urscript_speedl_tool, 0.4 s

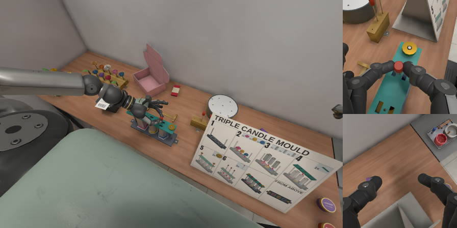R 594 398 228, 52 81 27, 52 -6 -85, 52, tips 0 -36 145, 23 103 129, 0 34 146, -23 103 129. L -54 557 349, 77 64 -7, -14 5 -99, 8, tips 0 12 144, 23 -79 145, 0 -14 146, -23 -78 145. Base. Head 29 56. Camera 1531, 0 83 56, 100 0 0

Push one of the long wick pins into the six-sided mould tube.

speedl(in_tool([0.000, 0.000, 0.000, 0.00, 0.00, 0.00]), a=5) # right
rq_move(148) # right
set_thumb([0.000, 0.000, 0.000]) # right
set_index([0.000, 0.000, 0.000]) # right
set_middle([0.000, 0.000, 0.000]) # right
set_ring([0.000, 0.000, 0.000]) # right
speedl(in_tool([-0.055, 0.005, 0.049, 0.00, 0.00, 0.00]), a=5) # left
rq_move(255) # left
set_thumb([0.000, 0.000, 0.000]) # left
set_index([0.000, 0.000, 0.000]) # left
set_middle([0.000, 0.000, 0.000]) # left
set_ring([0.000, 0.000, 0.000]) # left
set_base([0.000, 0.000, 0.000])
set_head([0.00, 0.00])
